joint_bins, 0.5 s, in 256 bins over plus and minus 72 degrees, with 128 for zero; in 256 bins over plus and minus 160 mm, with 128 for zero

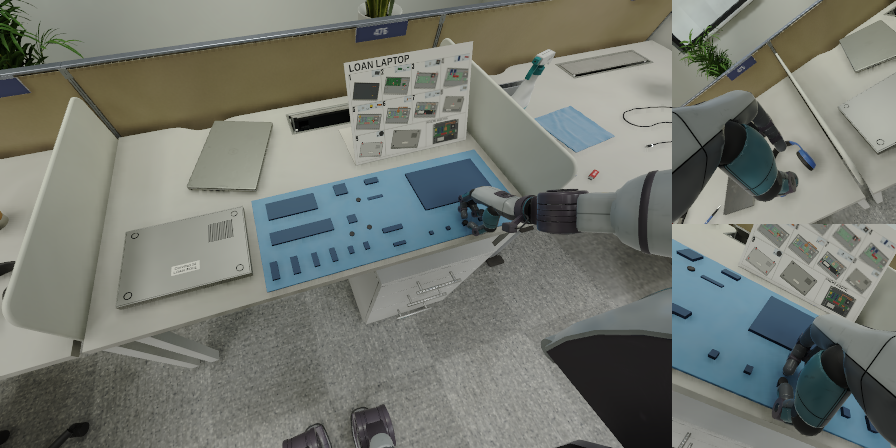R joints 64 93 -88 117 10 -20 87, 482 -503 766, 5 12 -99, 100 -4 5, 4, tips 24 41 133, 27 76 135, 9 54 93. L joints 89 114 -75 124 85 -43 15, 460 601 1066, 0 1 -100, -100 -1 0, 20, tips 21 -30 153, 22 -86 154, 9 -54 93. Torso joints 484. Base. Head -17 58. Camera 179 -20 1434, 51 -15 -85, -29 -96 0

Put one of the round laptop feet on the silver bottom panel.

128 128 128 128 127 128 129 0 128 133 128 128 124 128 128 128 128 128 128 128 128 128 128 128 42 128 128 128 128 128 128 128 128 128 128 128 128 128 128 128
